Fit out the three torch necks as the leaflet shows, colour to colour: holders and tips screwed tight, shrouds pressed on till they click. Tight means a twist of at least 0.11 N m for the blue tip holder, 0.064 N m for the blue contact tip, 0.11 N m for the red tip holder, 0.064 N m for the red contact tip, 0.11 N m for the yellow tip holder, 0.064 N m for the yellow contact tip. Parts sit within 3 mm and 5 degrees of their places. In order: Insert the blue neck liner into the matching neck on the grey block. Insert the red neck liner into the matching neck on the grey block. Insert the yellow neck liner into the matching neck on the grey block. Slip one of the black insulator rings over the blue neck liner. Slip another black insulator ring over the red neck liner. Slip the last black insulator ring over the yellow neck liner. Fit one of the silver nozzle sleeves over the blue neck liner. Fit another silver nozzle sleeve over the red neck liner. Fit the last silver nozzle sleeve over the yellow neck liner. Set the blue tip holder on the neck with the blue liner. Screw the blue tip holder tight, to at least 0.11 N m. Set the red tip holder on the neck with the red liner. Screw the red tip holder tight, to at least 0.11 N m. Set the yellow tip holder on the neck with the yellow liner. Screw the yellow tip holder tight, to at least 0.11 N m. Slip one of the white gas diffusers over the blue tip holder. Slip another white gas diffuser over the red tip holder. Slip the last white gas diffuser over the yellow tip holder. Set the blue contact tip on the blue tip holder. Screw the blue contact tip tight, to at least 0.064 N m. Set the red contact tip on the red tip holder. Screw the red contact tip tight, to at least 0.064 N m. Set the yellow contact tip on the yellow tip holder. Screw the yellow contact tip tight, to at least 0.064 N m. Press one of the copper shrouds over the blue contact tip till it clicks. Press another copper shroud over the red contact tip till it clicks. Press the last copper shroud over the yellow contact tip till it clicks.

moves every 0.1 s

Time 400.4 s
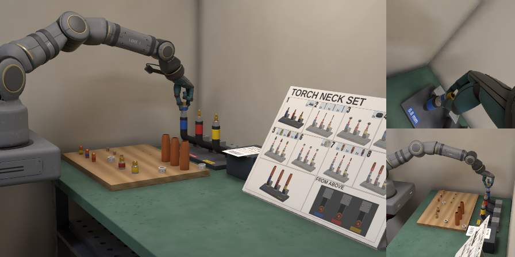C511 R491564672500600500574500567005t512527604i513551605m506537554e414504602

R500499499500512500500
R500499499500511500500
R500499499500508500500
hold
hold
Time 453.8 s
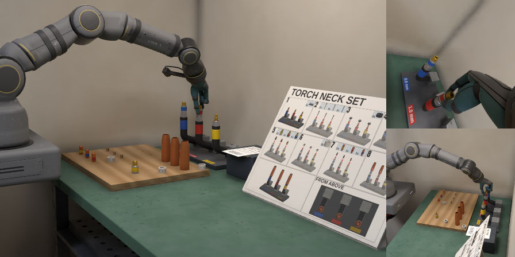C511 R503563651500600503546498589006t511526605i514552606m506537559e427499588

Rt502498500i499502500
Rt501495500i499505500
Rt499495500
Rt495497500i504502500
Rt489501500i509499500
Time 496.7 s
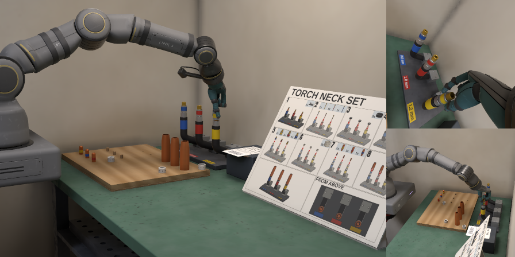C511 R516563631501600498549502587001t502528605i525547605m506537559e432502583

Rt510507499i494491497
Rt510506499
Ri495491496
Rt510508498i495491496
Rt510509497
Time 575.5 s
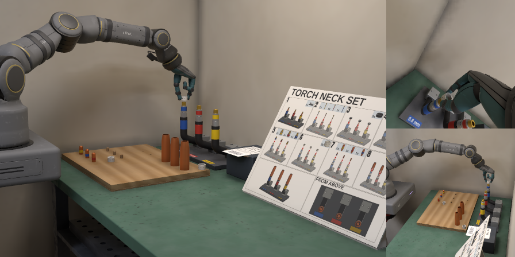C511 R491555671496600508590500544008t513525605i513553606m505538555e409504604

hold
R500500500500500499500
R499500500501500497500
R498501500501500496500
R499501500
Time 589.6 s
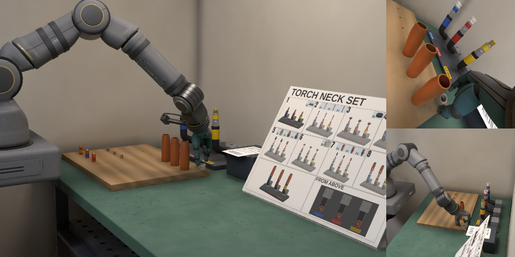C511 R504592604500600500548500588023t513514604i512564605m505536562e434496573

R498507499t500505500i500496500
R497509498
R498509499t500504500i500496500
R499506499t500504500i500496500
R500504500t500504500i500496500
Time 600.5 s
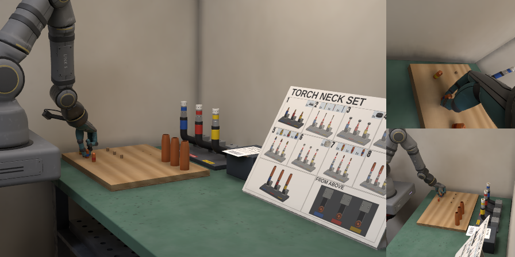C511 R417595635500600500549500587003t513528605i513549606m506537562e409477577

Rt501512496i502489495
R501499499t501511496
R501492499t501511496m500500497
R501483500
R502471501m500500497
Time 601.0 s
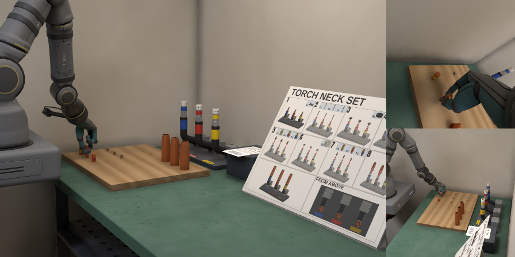C511 R417591635500600500549500587001t513529604i513548605m506537558e408475576

R505462502
R512458504500501500500
R518458507t501511497m500500498
R521461509499501500500
R519469509
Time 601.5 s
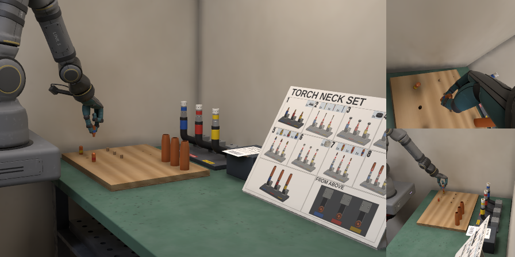C511 R423575637500600499550501586001t513529604i513548605m506537555e394468567

R515477509501500500500m500500498
R514484508501501500500e498499498
R514487507e507499496
R513487506e511500494
R513487506
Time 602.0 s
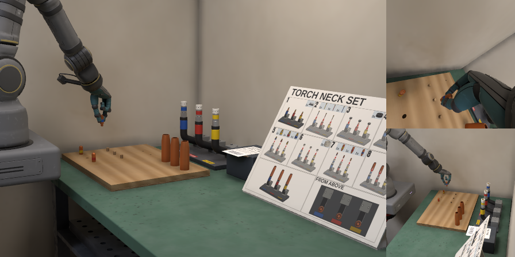C511 R428568640501600500551499586001t513529604i513548605m506537553e393467565

R512487505
R516485507
R528477513500501500500
R541470520e532507494
R551466525500502501500e543513495
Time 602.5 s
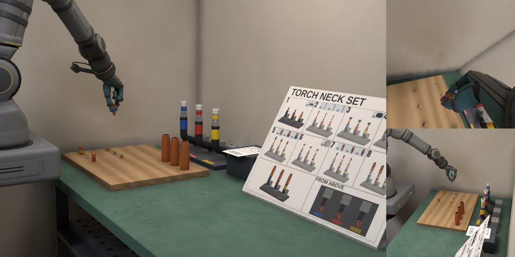C511 R439560646500600500552500586001t513529604i513548605m506537553e399468563

R556466527500502501500e551519495
R558468527500502500500e554525498
R559471528501502500500e554531503
R560474529501503499500e548534511
R561478529e540537521
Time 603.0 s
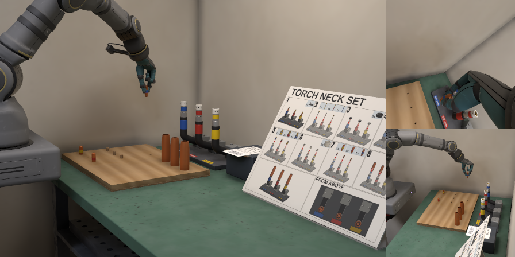C511 R463547658499600500555500584001t513529604i513548605m506537553e422479563

R561483530501502499500e532540530
R561490530
R557500529
R549510525e518556542
R534520517500501499500e512547530
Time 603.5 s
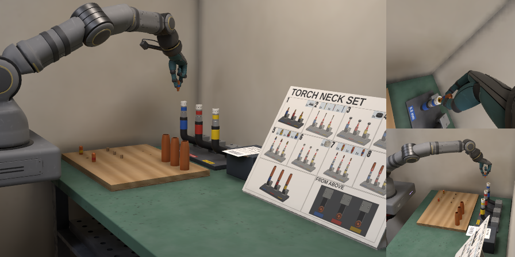C511 R487545670499600500555500583001t513529604i513548605m506537553e434499578

R519524509e508532516
R507520504
R502512501
R500505500
hold
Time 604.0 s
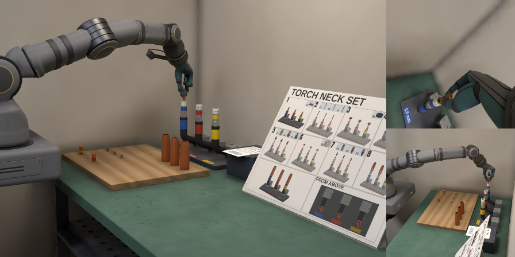C511 R491552671500600500556500583001t513529604i513548605m506537553e436508582

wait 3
R500500500
R500501500
R500502500
R500502499
R500502499
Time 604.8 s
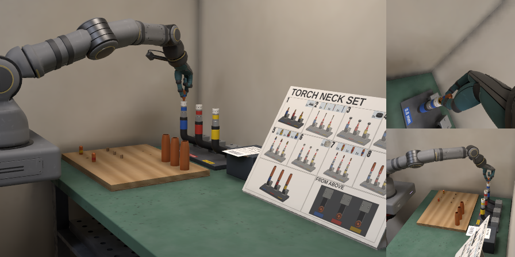C511 R490553671500600500556500583001t513529604i513548605m506537553e436508582

R500503499
R500503499
R500503499
R500502499t502511496i501490497m500501499
R500502500
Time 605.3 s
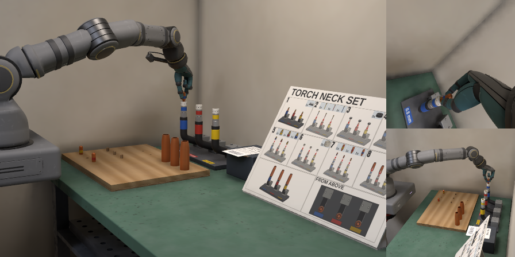C511 R490554671500600500556500583001t513529604i513548605m506537553e436508581

R500502500
hold
R500501500
hold
hold
R500499499
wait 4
R500500500
Rt501509497i502492497m500500501
Rt500498500i500502500
Rt499495500i500505500m500500502
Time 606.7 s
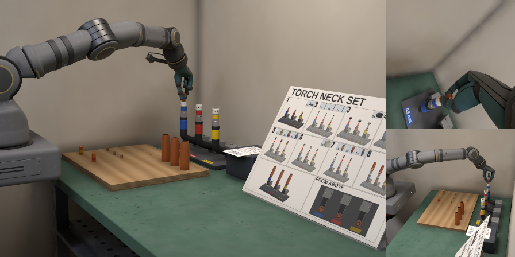C511 R490555671500600500556500583002t513529604i514549605m506538553e436508582

Rt497496500i503504500m500500502
Rt493499500i507501500m500500502
Rt490503500i509497500m500500502
Rt491505500i508496500
Rt498507500i503494500m500500502
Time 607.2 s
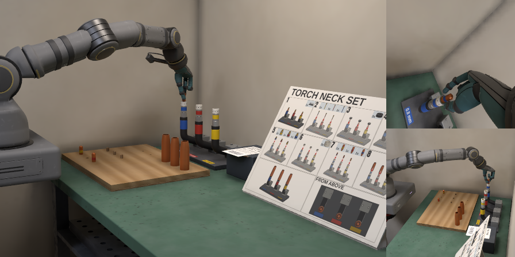C511 R490555671500600500556500583003t503528604i523550606m506538556e436508582

R500499499t505510499i497491498
Rt509512498i494487496
Rt511508499i495491497
hold
Rt510508498
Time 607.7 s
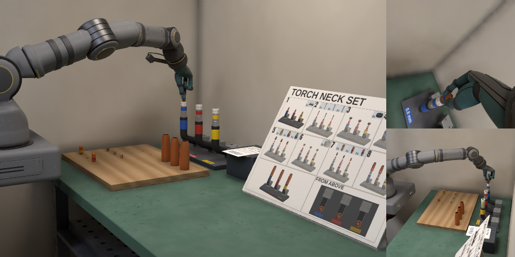C511 R490555671500600500556500583000t506531605i519545605m506538557e436508581

Rt510509497i498493497
Rt509510496i497492496
Rt509511496i497491496m500500501
hold
Rt508513495
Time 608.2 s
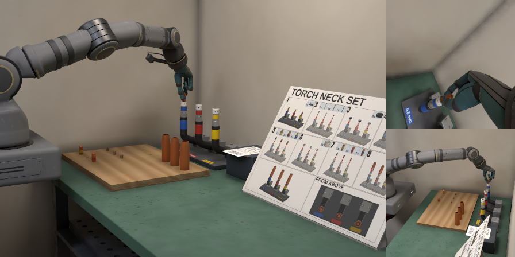C511 R490555671500600500556500583001t510529605i515547606m506538558e436508581

Ri500489496
Rt503500499i498501500
Rt503497500i498504500
Rt502496500i498505500
Rt499497500i500504500
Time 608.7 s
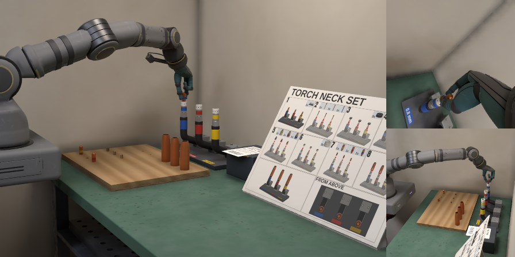C511 R490555671500600500556500583006t514526604i513551606m506538558e436508581

Rt494499500i505502500
Rt490502500i509498500
Rt490504500i510496500
Rt495506499i506494499
Rt502509499i500492498
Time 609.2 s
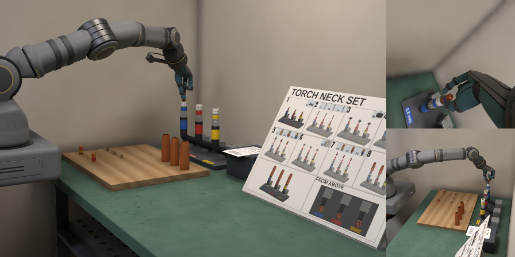C511 R490555671500600500556500583003t503528604i523549606m506538558e436508581

Rt507511498i495488497
Rt509512498i494488497
Rt510508499i496493498
hold
Rt510509498
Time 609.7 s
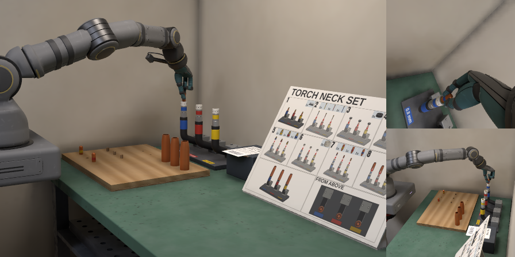C511 R490554671500600500556500583000t506531605i519545606m506538558e436508581

Rt510510496i498493496
Ri497492496
Rt509511496i497491496
Rt509512495
hold
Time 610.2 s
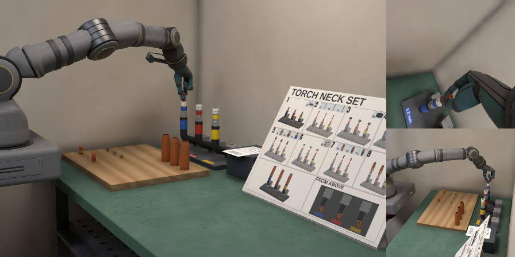C511 R490555672500600500556500583001t510529604i515547606m506538558e436508581

hold
Rt503498500i499503500
Rt501495500i498506500
hold
Rt496497500i503503500
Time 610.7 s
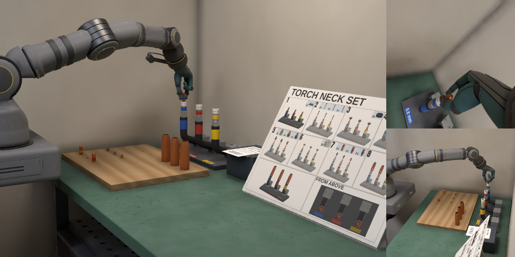C511 R490555671500600500556500583007t514525604i513552606m506538558e436508581

Rt491501500i507500500
Rt489504500i510496500
Rt492506500i507495500
Rt499508499i502493499
R500500499t506510498i497490497
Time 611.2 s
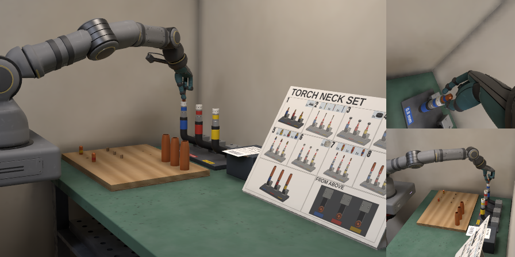C511 R490555671500600500556500583000t504531604i522547605m506538558e436508581

Rt509512497i495488496
Rt510508499i496492498
hold
Rt510508498i497493497
hold
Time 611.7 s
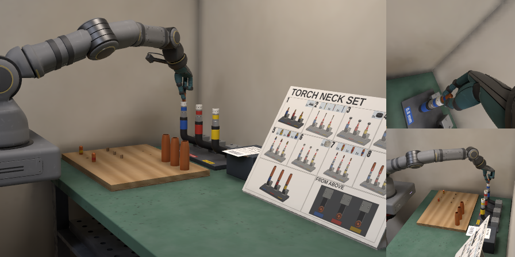C511 R490555671500600500556500583000t507531605i519545605m506538558e436508581

Rt509510496i497492496
Rt509511496
Ri497491496
hold
Rt506513495
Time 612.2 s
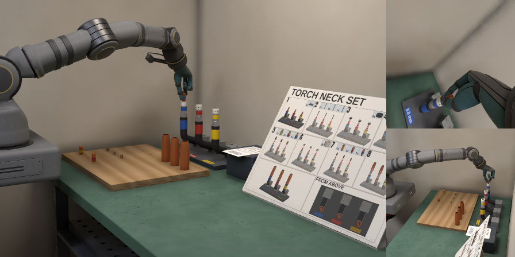C511 R490555672500600500556500583000t513530605i514547605m506538558e436508581

Rt502499499i499502500
Rt500496499i499505500
Rt499495500i499505500
Rt497496500i502504500
Rt493499500i506501500
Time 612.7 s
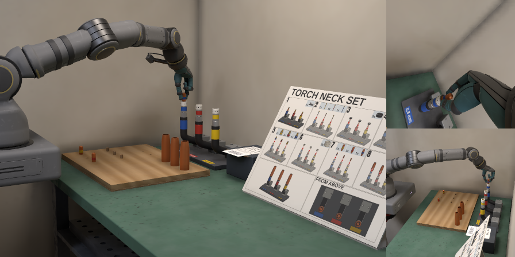C511 R490555671500600500556500583007t513525604i514553606m506538558e436508581

Rt490502500i509498500
Rt490505500i509495500
Rt495506500i504494500
Rt503509499i499491498
Rt509512498i495488496
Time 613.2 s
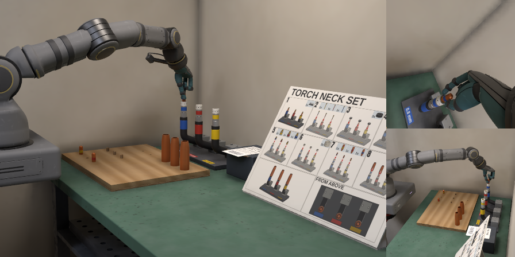C511 R490555671500600500556500583000t504532604i522545605m506538558e436508581

Rt511508499i495491497
hold
Rt509508498
Rt509509497
Ri497492496
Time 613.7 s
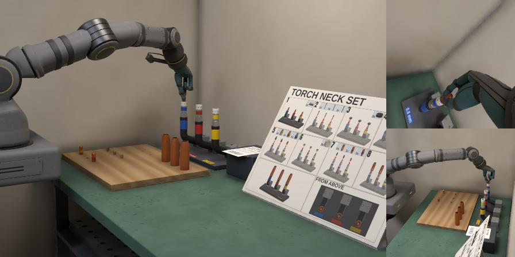C511 R490555671500600500556500583000t508531605i519546605m506538558e436508581

Rt509510496i497491496
Rt509511496
hold
Rt507513495i499489496
Rt504500499i498501500
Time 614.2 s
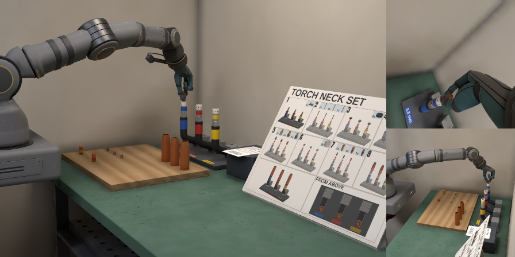C511 R490555671500600500556500583001t512529604i514548606m506538558e436508581

Rt503498499i498503500
Rt502495500i499505500
Rt499496500i500504500
Rt495498500i504502500
Rt491501500i508499500
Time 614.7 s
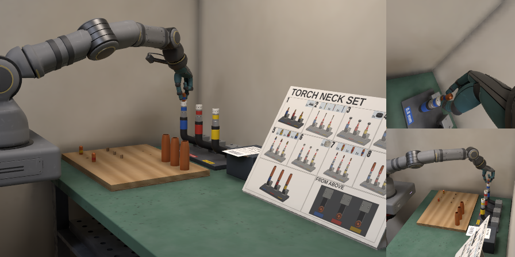C511 R490555671500600500556500583008t511525604i515553606m506538558e436508581

Rt490504500i510496500
Rt493506500i507495500
Rt500508500i501492499
Rt506511499i496489497
Rt509512498i494487496
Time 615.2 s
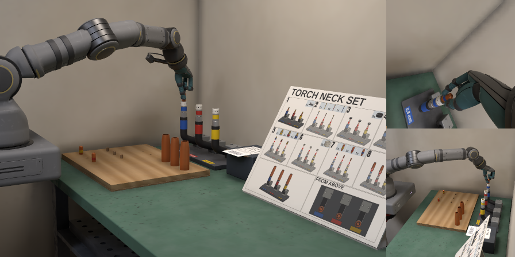C511 R490555671500600500556500583000t505532604i521544605m506538558e436508581

Rt510508498i496493497
hold
hold
Rt509509497i497493497
Rt509510496i497492496
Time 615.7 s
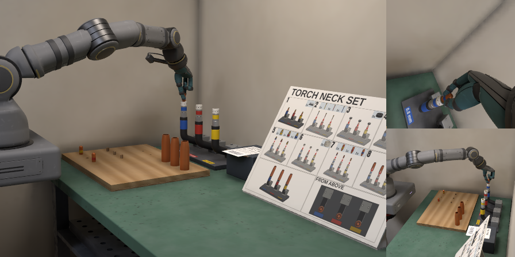C511 R490555671500600500556500583000t507531604i518546605m506538558e436508581

Rt509511496i497491496
Rt509512496
hold
Rt507513495
Rt502499499i498503500
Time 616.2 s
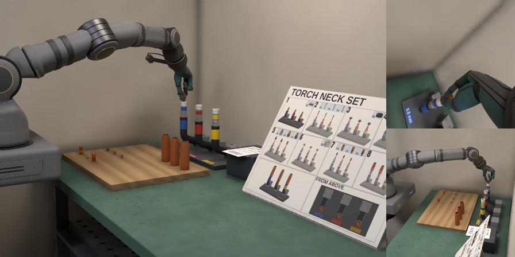C511 R490555671500600500556500583001t513530604i515548605m506538558e436508581

Rt501496499i498506500
Rt500495500
Rt497497500i502503500
Rt493499500i507500500
Rt490503500i510497500
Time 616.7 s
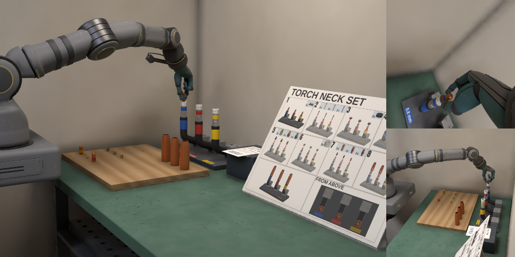C511 R490555671500600500556500583007t511525604i515553605m506538558e436508581

Rt491505500i509496500
Rt497507500i503494500
Rt504510499i497490498
Rt509512498i494487496
Rt510508499i495491497
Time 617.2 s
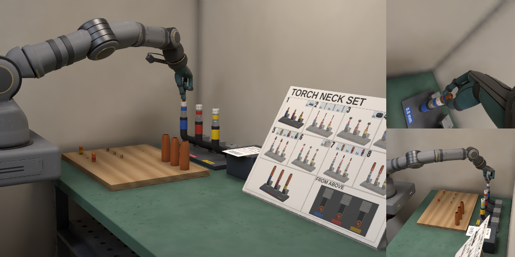C511 R490555671500600500556500583000t505532604i520544605m506538558e436508581

hold
Rt510508498
Rt509509497
Rt509510496i498492496
Rt508511496i497491496
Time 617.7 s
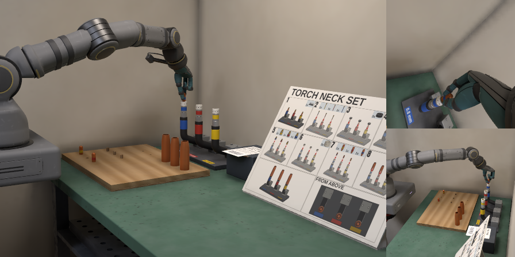C511 R490555671500600500556500583000t509530605i518546605m506538558e436508581

Rt508512496
Rt507512495
hold
Rt501500499i498502500
Rt500496500i498504500
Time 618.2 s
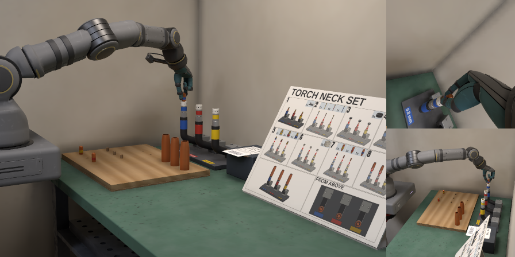C511 R490555672500600500556500583001t514530604i514548606m506538558e436508581

Rt500495500i498506500
R501500499t498496500i501504500
Rt494498500i505502500
Rt490502500i509498500
Rt489505500i509496500
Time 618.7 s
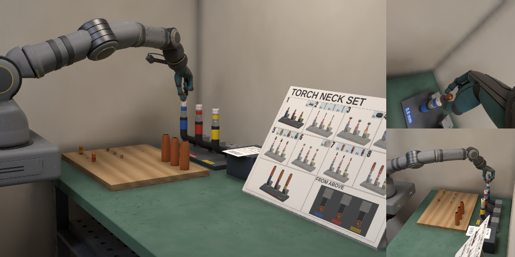C511 R490555671500600500556500583008t509525604i517553606m506538558e436508581

Rt494506500i505494500
Rt502509499i500492498
Rt508511498i496488497
Rt510512497i495488496
Rt510507499i496493498
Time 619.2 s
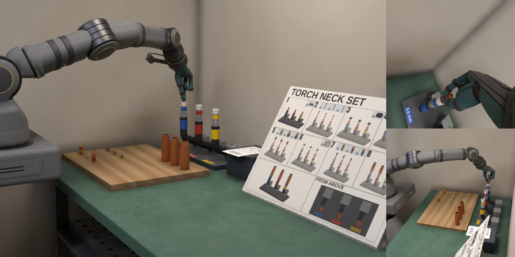C511 R490555671500600500556500583000t505532604i520544605m506538558e436508581

Rt510507498
Rt510508498
Rt509510497i497492497
Rt509511496i497492496
Ri497491496
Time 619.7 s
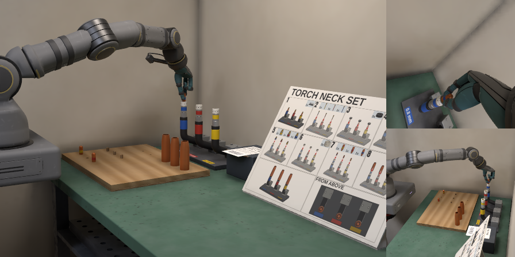C511 R490555671500600500556500583000t508530605i517546606m506538558e436508581

Rt509512495
hold
hold
Rt502499500i499503500
Rt501496500i499505500
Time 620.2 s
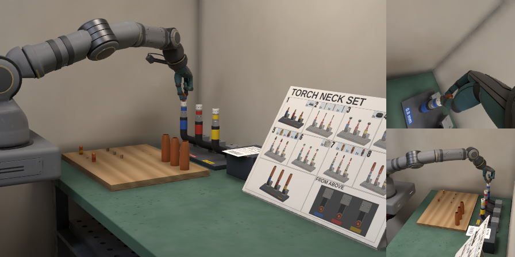C511 R490555671500600500556500583003t514528604i513549606m506538558e436508581

Rt499496500i499505500
Rt496497500i503503500
Rt491500500i507500500
Rt489504500i510497500
Rt492506500i508495500
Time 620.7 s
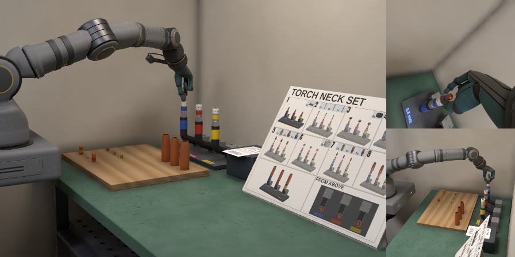C511 R490555671500600500556500583005t505527605i521551606m506538558e436508581

Rt499508499i503493499
Rt506510498i497489497
Rt509512497i494487496
Rt510508499i495492498
Rt510507499
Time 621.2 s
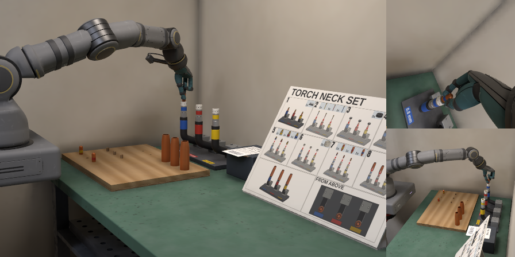C511 R490555671500600500556500583000t505531604i519545605m506538558e436508581

Rt510508498
Rt510509497i498493497
Rt510510496i498492496
Rt509511496i497491496
hold
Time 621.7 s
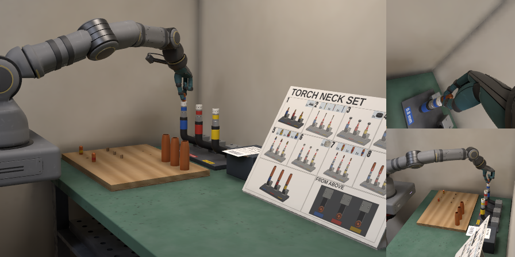C511 R490555672500600500556500583000t510529605i516547606m506538558e436508581

Rt507513495
hold
Rt502500499i499502500
Rt501496500i499505500
Rt500495500i499506500
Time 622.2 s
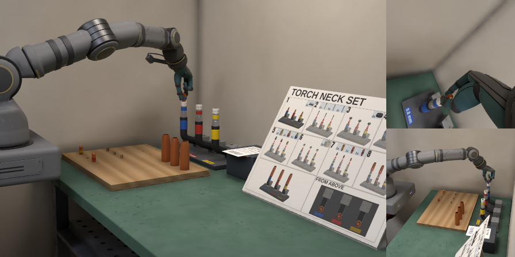C511 R490555671500600500556500583004t514527604i513550606m506538558e436508581

Rt497496500i501504500
Rt493499500i506501500
Rt489503500i509497500
Rt490505500i509495500
Rt495507499i504494499
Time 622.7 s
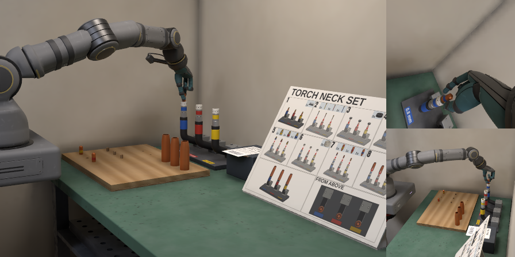C511 R490555671500600500556500583005t505527604i522551606m506538558e436508581

Rt503509499i498491498
Rt509512498i495488496
Rt511508499i495491497
hold
Rt510508498
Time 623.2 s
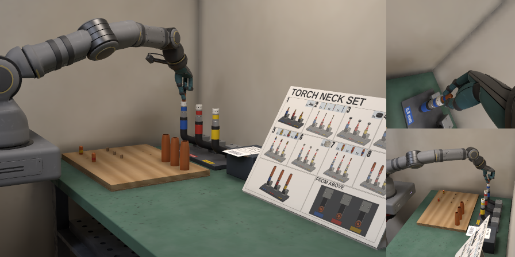C511 R490555671500600500556500583000t506531605i519545605m506538558e436508581

hold
Rt509510497i497492497
Rt509511496i497491496
hold
Rt508512495
